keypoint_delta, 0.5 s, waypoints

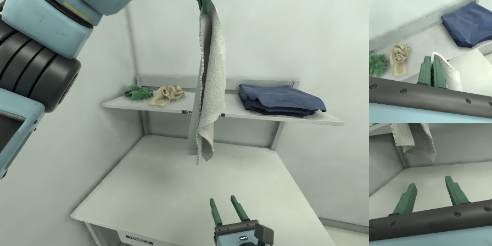R 118 393 258, -13 8 99, 99 -2 14, 57. L 49 -113 404, 32 50 80, 71 43 -55, 3. Base. Head 12 26. Camera 1441, 0 43 90, 100 0 0

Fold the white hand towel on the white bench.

R500500500495500499504500501 L539500498485497509490501502 E500500
